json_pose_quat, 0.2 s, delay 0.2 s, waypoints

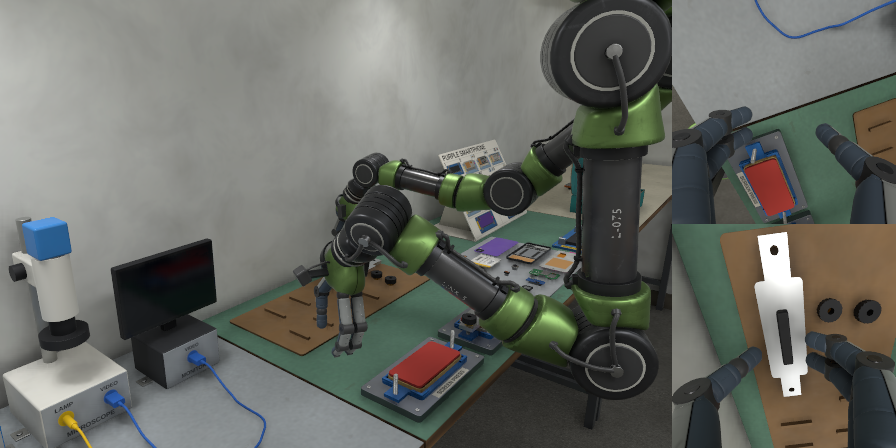R 741 -129 76, -4 0 -100, -100 0 4, 42, tips 0 -30 145, 12 29 147, -12 29 147. L 404 325 142, 15 7 -99, 92 -38 11, 62, tips 0 41 146, 12 -39 146, -12 -39 147. Base. Camera -113 898 569, 63 -71 -30, -75 -66 -1
{"right": {"position": [0.741, -0.129, 0.076], "rotation": [0.013, 0.706, -0.707, -0.015], "gripper": 0.042, "thumb": [0.000, -0.030, 0.145], "index": [0.012, 0.029, 0.147], "middle": [-0.012, 0.029, 0.147]}, "left": {"position": [0.404, 0.325, 0.142], "rotation": [0.013, 0.826, 0.558, 0.079], "gripper": 0.062, "thumb": [0.000, 0.041, 0.146], "index": [0.012, -0.039, 0.146], "middle": [-0.012, -0.039, 0.147]}, "base": [0.000, 0.000, 0.000]}

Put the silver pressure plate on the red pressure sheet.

{"right": {"position": [0.739, -0.127, 0.066], "rotation": [0.012, 0.705, -0.709, -0.015], "gripper": 0.039, "thumb": [0.000, -0.027, 0.145], "index": [0.012, 0.027, 0.147], "middle": [-0.012, 0.026, 0.147]}, "left": {"position": [0.405, 0.325, 0.143], "rotation": [0.012, 0.827, 0.557, 0.079], "gripper": 0.063, "thumb": [0.000, 0.041, 0.145]}, "base": [0.000, 0.001, 0.000]}
